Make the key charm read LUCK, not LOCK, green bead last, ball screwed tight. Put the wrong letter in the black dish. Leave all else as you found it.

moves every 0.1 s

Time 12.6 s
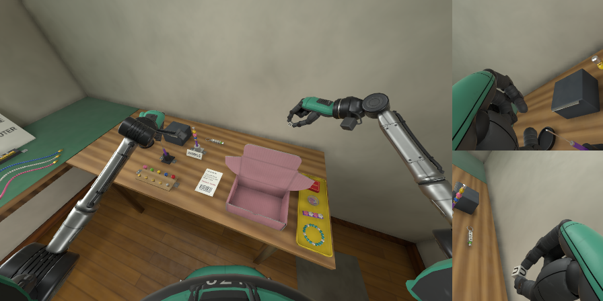C547 R563585366470591529434458562002t515535624i516560625m507545564r490541557l478541552e609574257 L436593364473589537501538408011t517471606i518435608m506456574r490459566l479461560e411592252 E499543

hold
R500500498
hold
R500499498t501505499i501493498r500501500 L500500499
Re497501511 Le502502511
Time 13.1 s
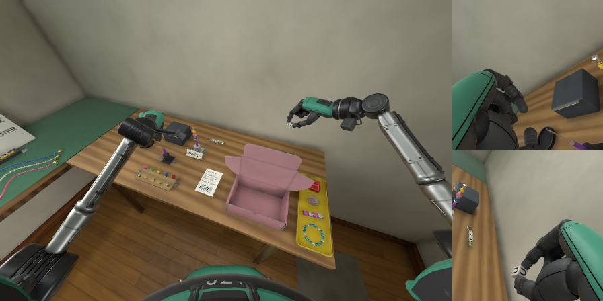C547 R563585366470591529434458562002t515535624i516560625m507545564r490542557l478541552e609574257 L436593364473589537501538408011t517471606i518435608m506456574r490459566l479461560e410592252 E499543

Re498505512 L500500498e502506513
R501501498e497510514 L500500498e502510515
Re497512515 Le503512516
Re498514515 Le503514518
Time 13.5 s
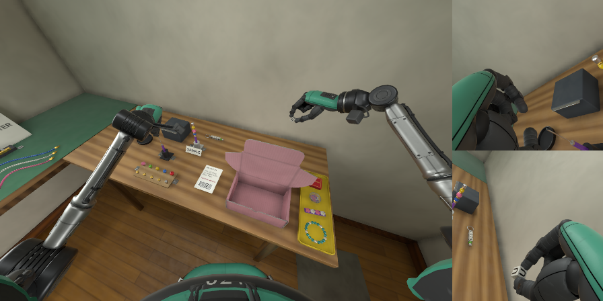C548 R563579365470591529434458562003t515534624i516559625m507545564r490542557l478541552e611571256 L436588363473589537501538408011t517471606i518435608m506456574r490459566l479461560e410590253 E499543

Re498515516 Le503516519
Re498516517 Le503516520
Re498516517 Le504516520
Re497516517 Le504516520
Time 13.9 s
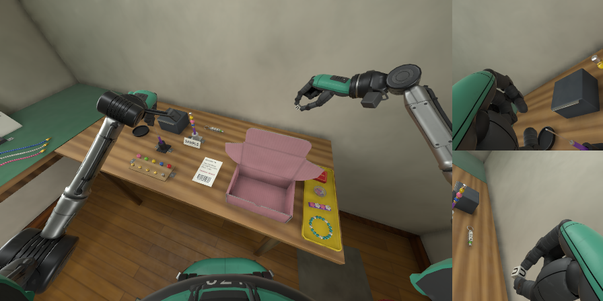C550 R563569361470591529434458562003t515534624i516559625m507545564r490542557l478541552e612568256 L436578359473589537501538408011t517471606i518435608m506456574r490459566l479461560e409588255 E499543

Re497515516 Le504515519
Re497514516 L500500499e503513518
R500501497e496512515 Le503510516
Re496510513 L499501499e503508513
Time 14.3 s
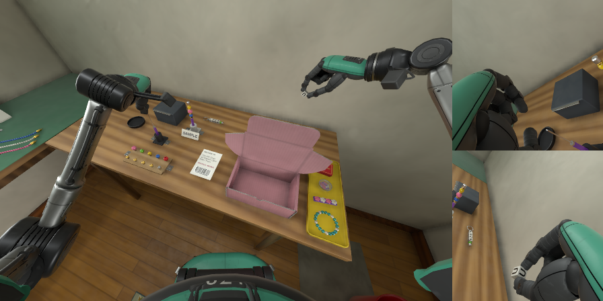C551 R563561358470591529434458562003t515534624i516559625m507545564r490542557l478541552e614564255 L436569356473589537501538408011t517471606i518435608m506456574r490459566l479461560e410585257 E499543

R501501498 L499501498e504505510
R501501498 Le504502507
hold
hold
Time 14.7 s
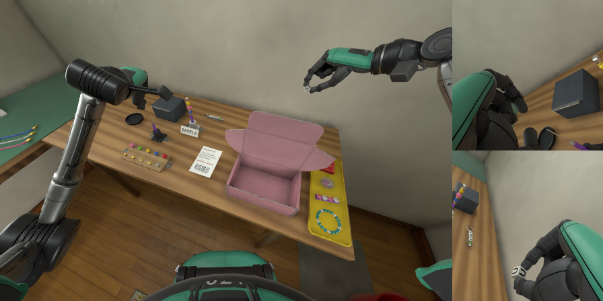C552 R563558357470591530434458562003t515534624i516559625m507545564r490542557l478541552e614563255 L436567355473589537501538408011t517471606i518435608m506456574r490459566l479461560e410585257 E499543

hold
hold
B501503493
B504509479
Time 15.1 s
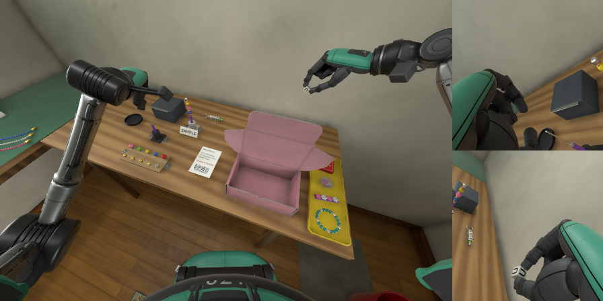C552 R563559357469591529434458562003t515534624i516559625m507545564r490542557l478541552e614564256 L436567355473589537501538408011t517471606i518435608m506456574r490459566l479461560e409585256 E499543

B507516463
B510521449
B513525438
B514528431
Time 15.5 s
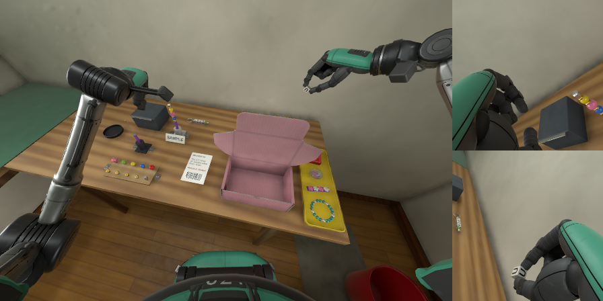C552 R563558357470591530434458562003t515534624i516559625m507545564r490542557l478541552e614564258 L436567355473589537501538408011t517471606i518435608m506456574r490459566l479461560e410585255 E499543

B514528431
B513526435
B511522444
B508517457
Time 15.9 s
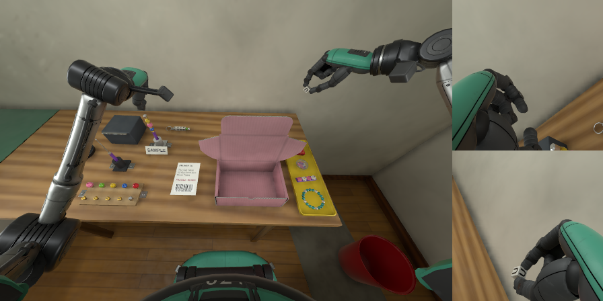C552 R563558357470591529434458562003t515534624i516559625m507545564r490542557l478541552e615564257 L436567355473589536501538408011t517471606i518435608m506456574r490459566l479461560e410585255 E499543

B505511474
hold
L501500498
hold
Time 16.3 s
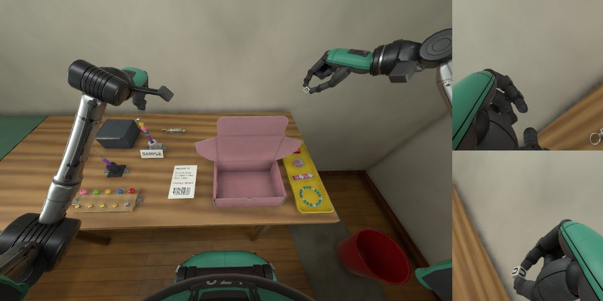C552 R563559357470591529434458562003t515534624i516559625m507545564r490542557l478541552e614564255 L436567355473589537501538408011t517471606i518435608m506456574r490459566l479461560e410585257 E499543

hold
hold
R499501498 L497512506498500501500
L495524515495499502500
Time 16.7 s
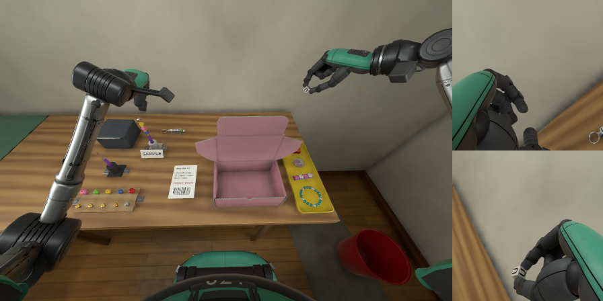C552 R563559357470591529434458562003t515534624i516559625m507545564r490542557l478541552e614564255 L436570357472590534501536407011t517471606i518435607m506456574r490459566l479461560e410585257 E499543

L493536523490499504500
L492543528486498506500
L491547531484498507500
L491549532483498507500
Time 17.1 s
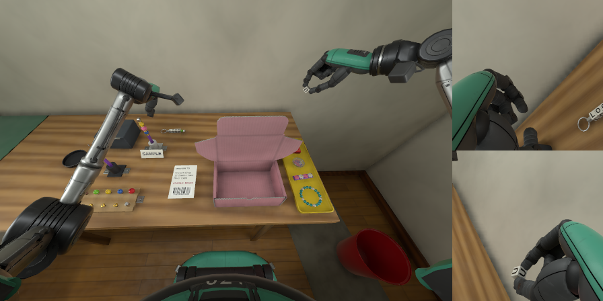C552 R562559357470591529434458562003t515534624i516559625m507545564r490542557l478541552e614564255 L432589369464592514502516401011t517471606i518435607m506456574r490459566l479461560e414582264 E499543

L491549529485498506500
L493548525488499506500
L495542515493500504500
L498533506497500501500
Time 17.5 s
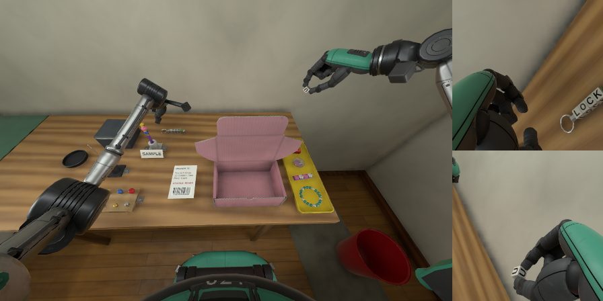C552 R562559357470591529434458562003t515534624i516559625m507545564r490542557l478541552e614564255 L429607378458591498503499400011t517471606i518435607m506456574r490459566l479461560e422578273 E499543

L499518500500500500500
L500507499
hold
L500500498
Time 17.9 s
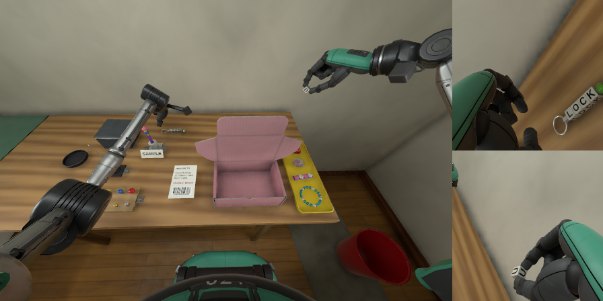C552 R563559357470591529434458562003t515534624i516559625m507545564r490542557l478541552e614564255 L429610379458591499503500400011t517471606i518435607m506456574r490459566l479461560e422579273 E499543

L500502498
L500511498
L501522497
L501529497
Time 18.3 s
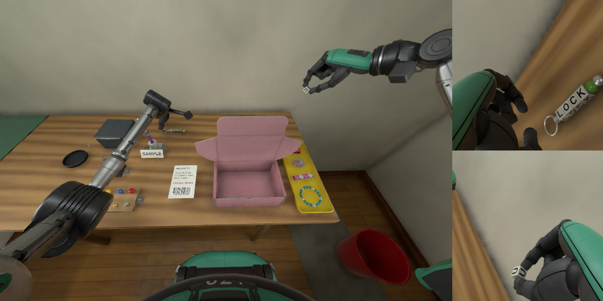C552 R562559357470591529434458562003t515534624i516559625m507545564r490542557l478541552e614564255 L429616378458591499503500400011t517471606i518435607m506456574r490459566l479461560e423580272 E499543

L501529498
L500525498
L500520497
L500514498
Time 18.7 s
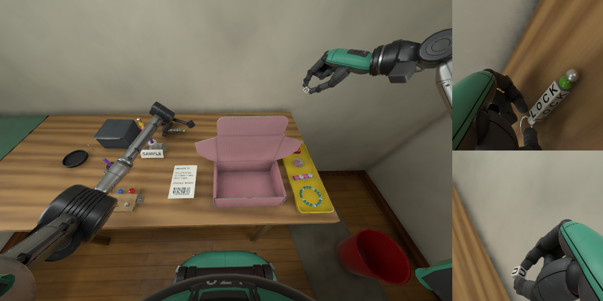C552 R562559357470591529434458562003t515534624i516559625m507545564r490542557l478541552e614564255 L429626378458591498503500400011t517471606i518435607m506456574r490459566l479461560e425582270 E499543

L500509498
L500504498
hold
hold
Lt500495500i500504501
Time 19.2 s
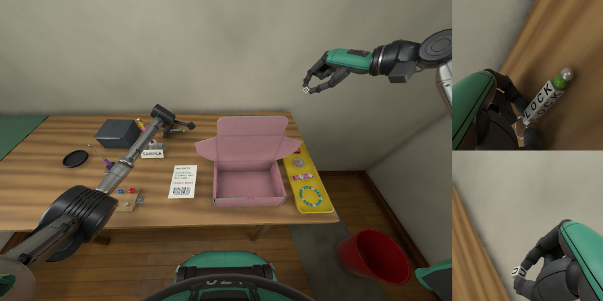C552 R562559357470591529434458562003t515534624i516559625m507545564r490542557l478541552e614564255 L429627379458591499503500400011t517471606i518435607m506456574r490459566l479461560e425583270 E499543

L500501498
Li500504500
Lt500498500i500505500
hold
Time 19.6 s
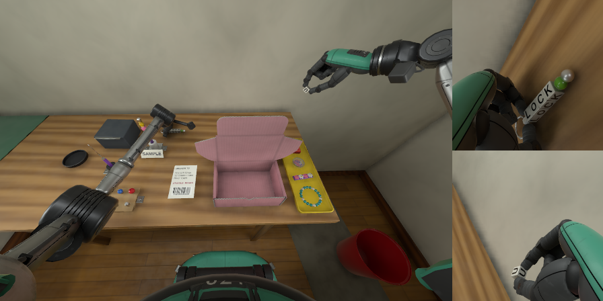C552 R562559357470591529434458562003t515534624i516559625m507545564r490542557l478541552e614564255 L429627379458591499503500400004t517466606i518439607m506456574r490459566l479461560e425583270 E499543

Lt500498500i500504500
Lt500498500i500504500
Lt500497500i500504500
Lt500501500i500501500l500500499
Lt501499498i501502498m500500498r500500498l500500498
Lt501497498i501503498m500500497r500500497l501500497
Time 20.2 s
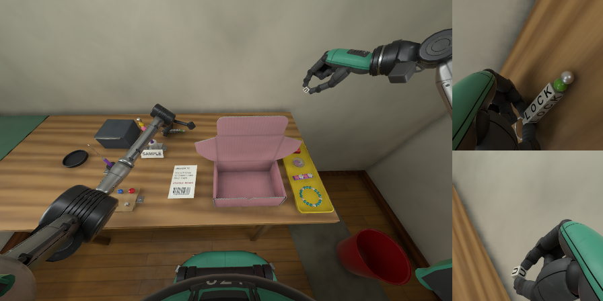C552 R562559357470591529434458562003t515534624i516559625m507545564r490542557l478541552e614564255 L429627379458591499503500400001t517466606i519443607m506456574r490460566l478461559e425583270 E499543

Lt501497498m500500497r500500497
Lt500496498i500504499m500500497r500500497l501499497
Lm500500497r500500497
Lt500496499m500500497r500500497l500500498
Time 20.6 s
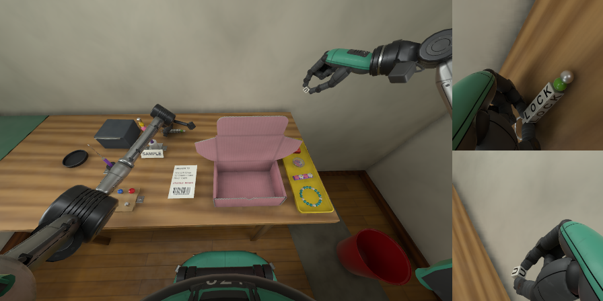C552 R562559357470591529434458562003t515534624i516559625m507545564r490542557l478541552e614564255 L429627379458591499503500400000t518465605i519444607m507456570r490460562l479460556e425583270 E499543

Lm500500497r500500497l500500498
Lm500500497l500500498
Lm500500497r500499497l500499498
hold
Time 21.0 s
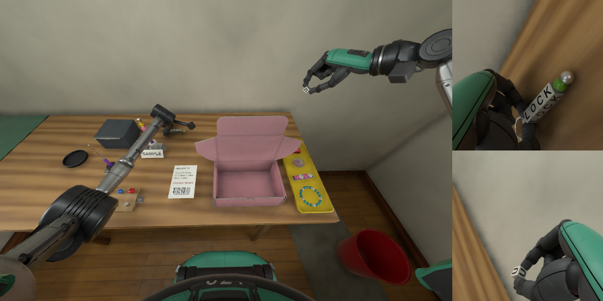C552 R562559357470591529434458562003t515534624i516559625m507545564r490542557l478541552e614564255 L429627379458591499503500400000t517464606i519444607m507456565r490459558l479459553e425583270 E499543

Lm500499497l500499498
Lr500499499
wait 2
L499497498t501495498i501505498r499499499l500499500
L499493498
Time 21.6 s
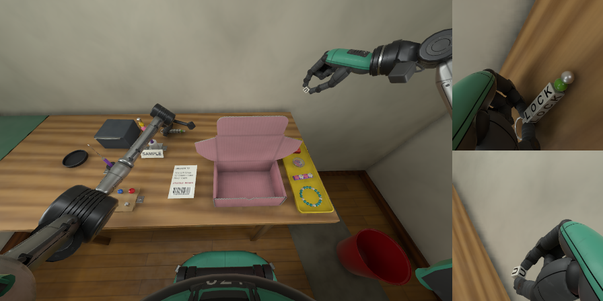C552 R562559357470591529434458562003t515534624i516559625m507545564r490542557l478541552e614564255 L429627378458591499503500400000t518464606i519444607m507455563r490458556l478458551e425583270 E499543

L499489498
L500485498t500498499i500503499
L500477498i500502499m500500502r500500501l501501501
L500467498501500500500m500500503r500500502l501501502
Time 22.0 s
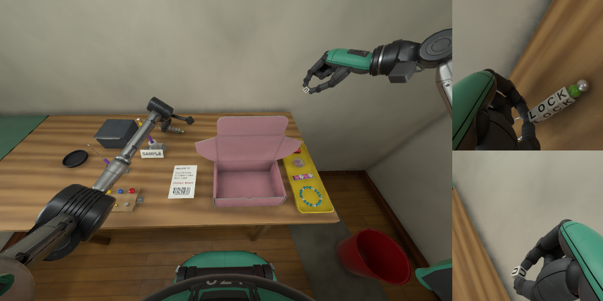C552 R562559357470591529434458562003t515534624i516559625m507545564r490542557l478541552e614564255 L429619378458591499503500400000t518464606i519444608m507455564r490458557l478458552e424582271 E499543

L500456495504500500500i500503499r500501502e494490507
L500449490507499500500m500501502
L501447484509499500500t500498499r500500501l500501501
L502449478510499500500t500497499i501504498
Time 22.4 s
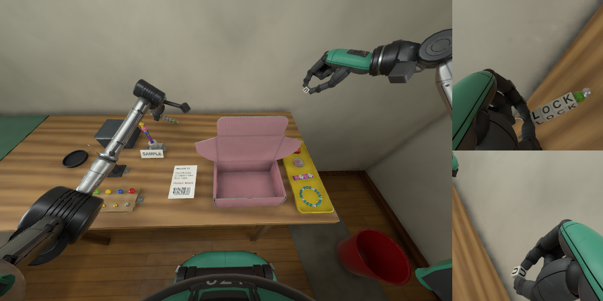C552 R563559357470591529434458562003t515534624i516559625m507545564r490542557l478541552e614564255 L430598374458590509503511401000t518464606i519444608m507456566r490458559l478459553e418581269 E499543

L501451472511499501500t500496499m500499499r500499499l500500499
L502454467511499501500t500495498i501505497m500499498r500499498
L502458464509500500500m500499498
L502463464508499500500t501494497i501506497m500500498r500500498l500499499
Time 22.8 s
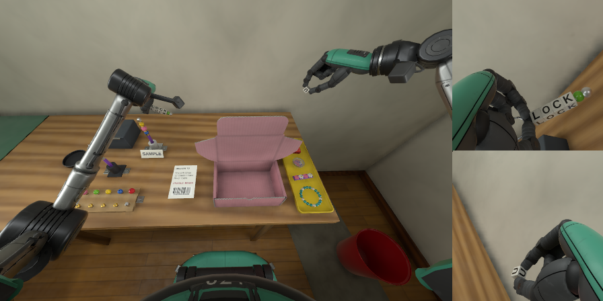C552 R562559357469591529434458562003t515534624i516559625m507545564r490542557l478541552e614564255 L430578361457587523503527404000t518464606i519444608m507455564r490457557l478459552e412583262 E499543

L501471470506499500500
L501480478m500500499
L501489488501500500500r500499499l501500499
hold
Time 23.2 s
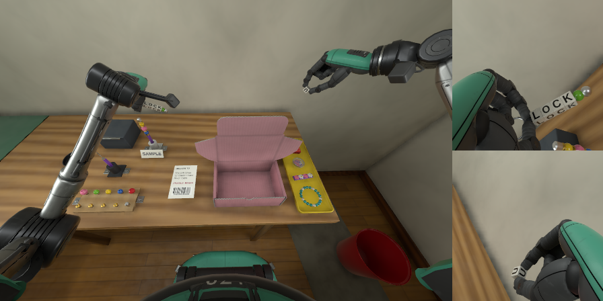C552 R562559357470591529434458562003t515534624i516559625m507545564r490542557l478541552e614564255 L431571354457586527503531405000t518464606i519445608m507455563r490457556l478458551e409583259 E499543

Lt500495498i501504498
Lt500497499i501503499m500500501r500501501l500500501
Lm500500502r500501502l500501502
Li500503498m500501503r500501502
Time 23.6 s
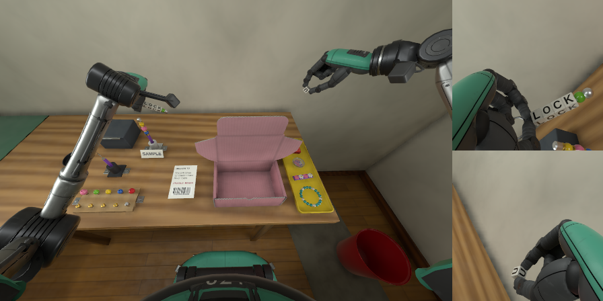C552 R562559357470591529434458562003t515534624i516559625m507545564r490542557l478541552e614564255 L431571354457586527504531405000t518464606i519445609m507455565r490458557l478459552e409583259 E499543

Lr500501502l501501502
hold
hold
E507499
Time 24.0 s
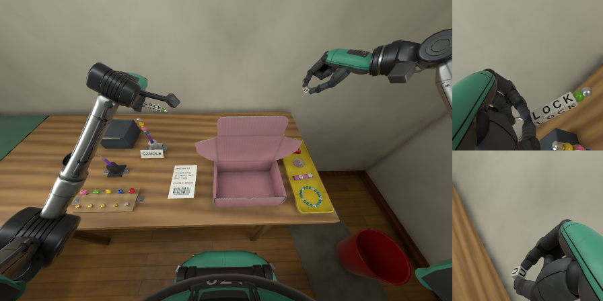C552 R563559357470591529434458562003t515534624i516559625m507545564r490542557l478541552e614564255 L431571354457586527504531405000t518464606i519445608m507456566r490459559l479460554e409583259 E499543

E529497
E561495
E595492
E623489
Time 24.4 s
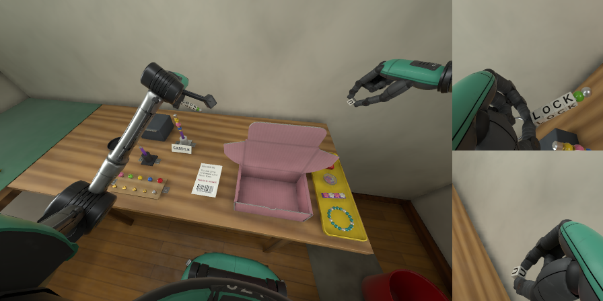C550 R593559337478591536452458577003t515534624i516559625m507545564r490542557l478541552e617564225 L466571368465586537479531407000t518464606i519445608m507456566r490459559l479460554e420584281 E514542

E639488
E642487
E631488
L499500499 E606491
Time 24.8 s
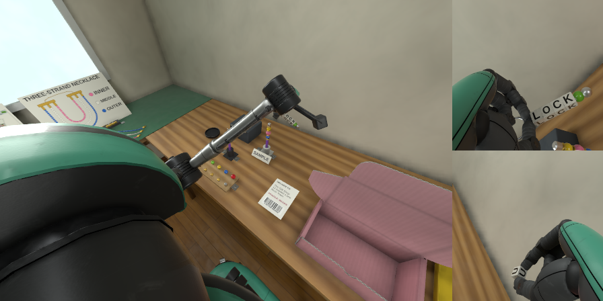C544 R637561267502591542503458591003t515534624i516559625m507545564r490542557l478541552e595566161 L547573363491586550432531434000t518464606i519445608m507456566r490459559l479460554e462586316 E547539

L499500499 E572494
hold
hold
hold
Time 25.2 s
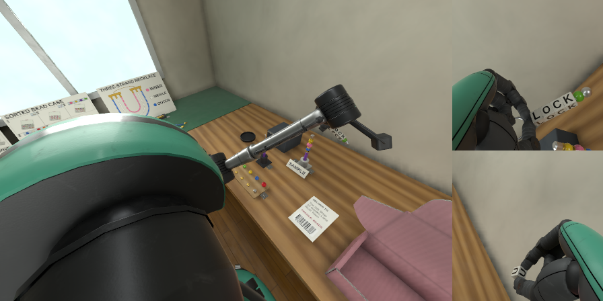C542 R641562241509591541519458589003t515534624i516559625m507545564r490542557l478541552e581567145 L571574352500586551421531448000t518464606i519445608m507456566r490459559l479460554e478586322 E558538

hold
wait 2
L498500498499500500500
L497498494495500496500
L496496490489501492500
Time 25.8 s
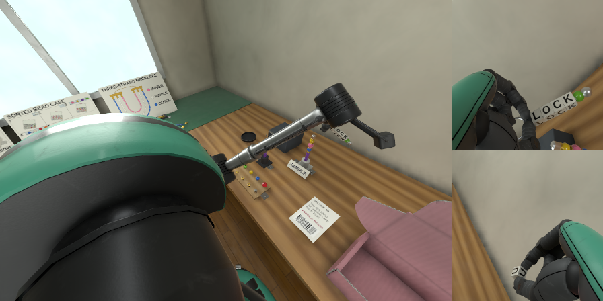C542 R641562241510591541520458588003t515534624i516559625m507545564r490542557l478541552e580567144 L571574350504589546421531447000t518464606i519445608m507456566r490459559l479460554e479587321 E558538

L495495486483502488500e502506493
L494494485478502485500t500496498m500500501
L493494485476502484500t500497498
L494495486475502484500
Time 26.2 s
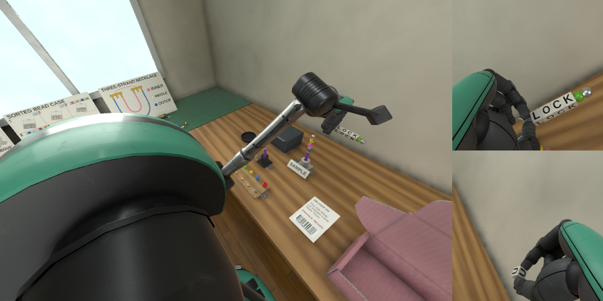C542 R641562241509591541520458588003t515534624i516559625m507545564r490542557l478541552e581567144 L570571343525595516426530440000t518464606i519444608m507456567r490459559l479460554e477591317 E558538

L495496487475502483500t500496498i501504498m500500499
L495496487475502483500m500499498r500499499l500499499
L494496487475502483500t500497498i501503498
L495496488475502483500m499500500
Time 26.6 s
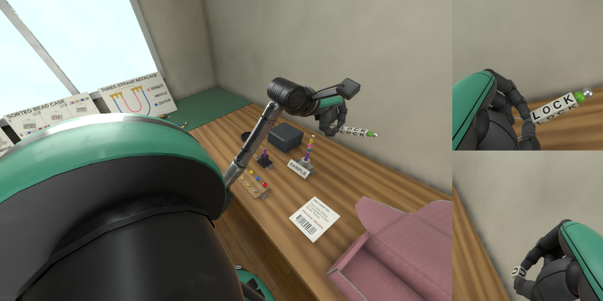C542 R641562241510591541520458588003t515534624i516559625m507545564r490542557l478541552e581567144 L569569337548586481431524432000t518464606i519444608m507455565r490458558l478459553e476598307 E558538

L495497488475502483500m500500501r500500501l500500501
L496497488475502483500e495509482
L496497487475502483500i500503499m500500501e486506489
L495497487475502483500e484506490
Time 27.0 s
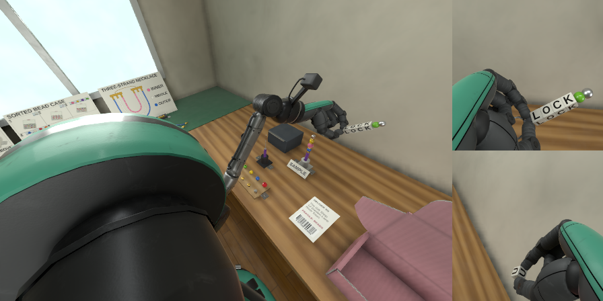C542 R641562241510591541520458588003t515534624i516559625m507545564r490542557l478541552e580567144 L569566330565559453433515427000t518464606i519444608m506456566r490458559l478459554e472602298 E558538

L494496487475502483500t500496498i500504498e481505489
L495496486475503483500t500495498m500500499r500500499l501500499e479504490
L495495484476503483500i501505497m500500498r500500498l501500498e480503488
L495496483477502484500t500494497i501506497m500500497e480503489
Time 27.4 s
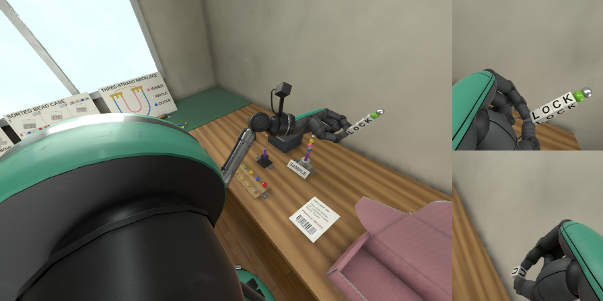C542 R641562241510591541520458588003t515534624i516559625m507545564r490542557l478541552e581567144 L567563324573522435433505426000t518464606i519444608m506456565r490458558l479459552e462605292 E558538

L495496484480502486500i501505497m500499498r499499498l500499498e484502491
L495497487485501489500i501506497e494502490
L496498492492501494500i501505497m500499499
L498499496497500498500t501497498i501503498
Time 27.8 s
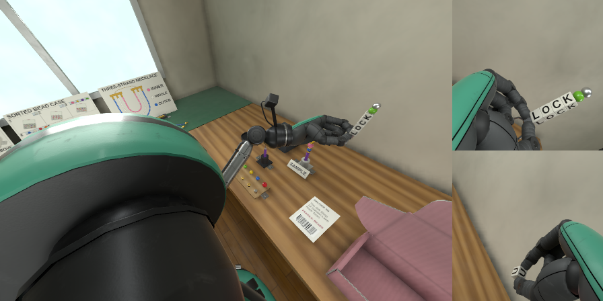C542 R641562241510591541520458588003t515534624i516559625m507545564r490542557l478541552e581567144 L566560319574500432432500426000t518464606i519444608m506455563r489457556l478458551e455606286 E558538

Lt500497498m500501502r500501501l500501501
Lr500501502l501501502
Lm500501503 E498500
Lr500500502l501501502 E483500
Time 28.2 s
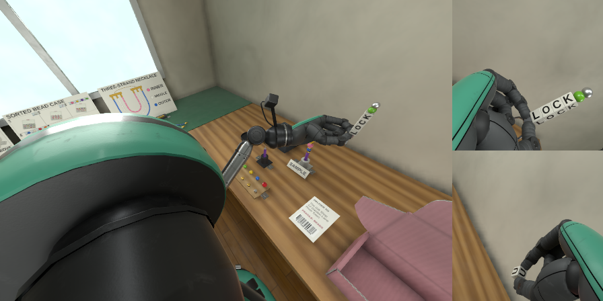C542 R641562242509591541519458589003t515534624i516559625m507545564r490542557l478541552e581567145 L566560320574500433433500426000t518464606i519444608m506456566r490458558l479459553e455606285 E558538

E455500
Rt500507498 E420500
E388500
E366500
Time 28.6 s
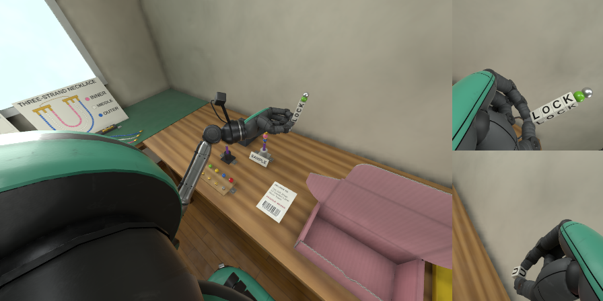C545 R629561287495591542489458590002t515535624i516559625m507545564r490542557l478541552e604566176 L532560336592500461461500408000t518464606i519444608m506456566r490458559l479460554e439605267 E539538

E358500
E364500
E384500
E416500
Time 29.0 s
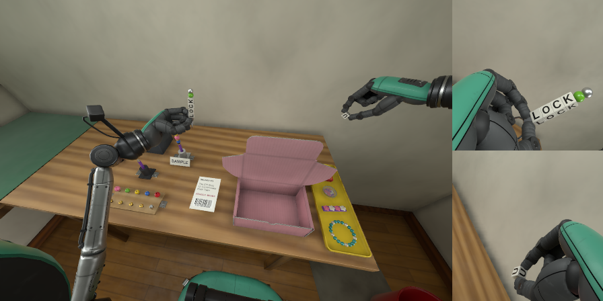C547 R579560346474591533443458571002t515535624i516559625m507545564r490542557l478541552e616565238 L471559337599500515515500401000t518464606i519444608m506456566r490458559l479460554e428604229 E507538

hold
hold
hold
hold
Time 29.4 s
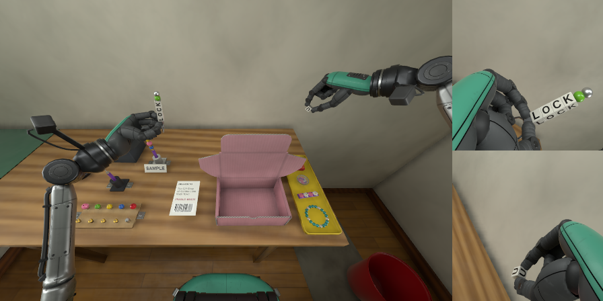C547 R565560354470591530436458564002t515535624i516559625m507545564r490542557l478541552e615565251 L459559333596500527527500404000t518464606i519444608m506456566r490458559l479460554e428604221 E500538

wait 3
B500501500
B500505500
B501511502
B502518504
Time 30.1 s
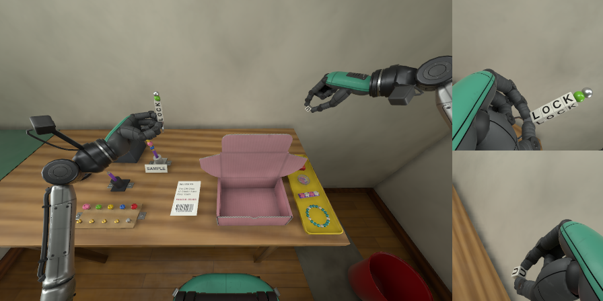C547 R565560355470590530436457564002t515535624i516559625m507545564r490542557l478541552e614565252 L459559333596501527527500404000t518464606i519444608m506456566r490458559l479460554e427604221 E500538

B502525505
B502531506
B502537508
B503543509
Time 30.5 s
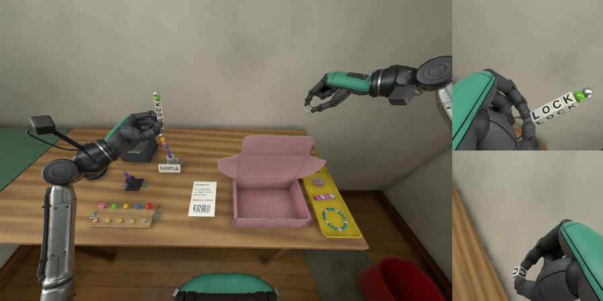C547 R565560355470591530436458564002t515535624i516559625m507545564r490542557l478541552e614565251 L459559333596500527527500404000t518464606i519444608m506456566r490458559l479460554e428604221 E500538

B503548510
B504553511
B504558512
B504562513
